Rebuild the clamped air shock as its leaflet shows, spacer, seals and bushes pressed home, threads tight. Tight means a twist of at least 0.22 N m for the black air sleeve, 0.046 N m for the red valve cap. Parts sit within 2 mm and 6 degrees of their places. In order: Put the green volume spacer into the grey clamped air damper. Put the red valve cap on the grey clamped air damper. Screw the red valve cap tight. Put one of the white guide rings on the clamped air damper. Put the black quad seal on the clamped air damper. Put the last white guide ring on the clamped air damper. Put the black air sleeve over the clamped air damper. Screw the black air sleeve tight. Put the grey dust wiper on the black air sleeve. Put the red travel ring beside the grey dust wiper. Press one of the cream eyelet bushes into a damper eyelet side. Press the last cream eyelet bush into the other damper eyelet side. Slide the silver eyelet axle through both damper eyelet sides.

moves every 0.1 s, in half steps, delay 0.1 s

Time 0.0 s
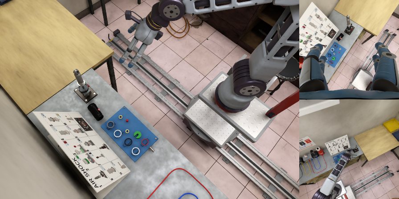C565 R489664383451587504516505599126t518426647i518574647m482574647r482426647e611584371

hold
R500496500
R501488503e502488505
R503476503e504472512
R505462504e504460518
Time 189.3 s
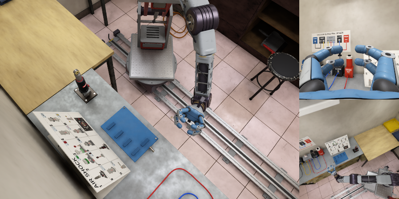C565 R549710320456454423414498551026t518479630i518521631m482521631r482479630e559661419

R573524483505450516500
R574530487507450517500
R575534496507452515500
R576538505509452516500
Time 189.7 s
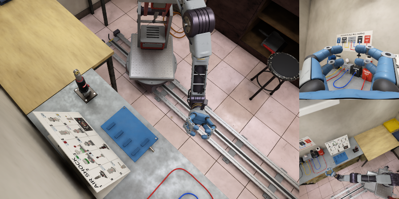C565 R567716316494454411402485515026t518479630i518521631m482521631r482479630e555664418

R578544514509452516500
R576548520509452516500
R573552529511452517500
R570552537511452517500
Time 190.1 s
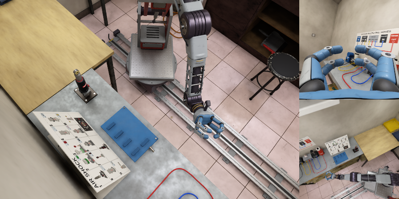C565 R581724318523460412404476485026t518479630i518521631m482521631r482479630e553667418

R565558545513452517500
R562562553513452519500
R557564562513452519500
R553566567514454520500
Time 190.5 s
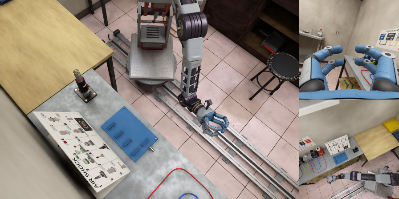C565 R596735327555471422418468453026t518479630i518521631m482521631r482479630e550669418

R545568572514454520500
R541570579514454520500
R532572587514454520500
R526570591514456520500
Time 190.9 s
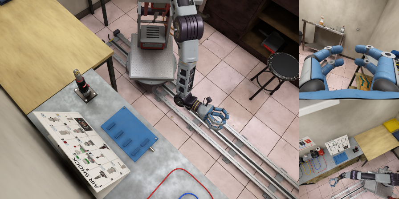C565 R607750343580487442441465427026t518479630i518521631m482521631r482479630e547672418

R516570594514456520500
R511570599514456522500
R501570602514456522500
R494570604514456522500
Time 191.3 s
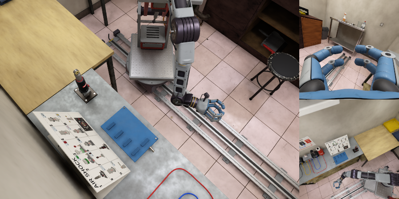C565 R611766366596506472475467409026t518479630i518521631m482521631r482479630e544675418

R485568607514456522500
R476566606513456524500
R468564607513456524500
R461562607511456523500
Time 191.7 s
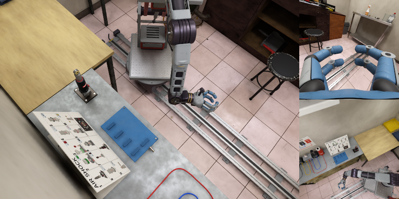C565 R609779386598520499504474404026t518479630i518521631m482521631r482479630e541677418

R454558605511456523500
R446556602509456522500
R437552599509458524500
R431550597507458523500
